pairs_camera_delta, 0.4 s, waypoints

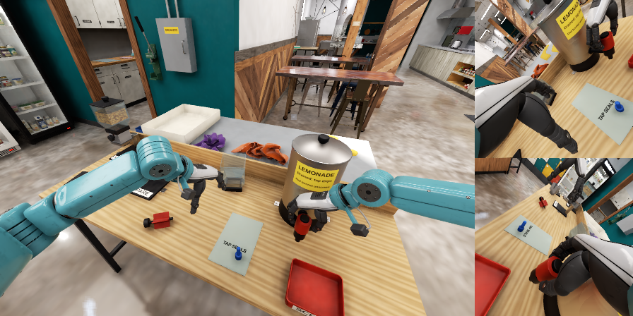R 197 194 541, 0 81 58, -82 -33 47, 46, tips 14 15 124, 24 76 126, 6 76 126. L -85 115 538, 0 82 58, -60 46 -65, 96, tips 15 12 123, 24 -105 124, 6 -106 125. Base. Camera 1410, 0 -82 -58

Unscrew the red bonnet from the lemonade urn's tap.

R: position x=-2 y=+0 z=-1 rotation rx=-0.4 ry=+23.9 rz=+17.4 grip=+1 thumb thumb_x=+1 thumb_y=+1 thumb_z=+0 index index_x=+0 index_y=+0 index_z=+0 middle middle_x=+0 middle_y=+2 middle_z=-1 | L: position x=+0 y=+0 z=+1 rotation rx=+0.5 ry=+0.0 rz=+0.0 index index_x=-1 index_y=+0 index_z=+0 | base forward=+0 left=+0 turn_left=+0.0
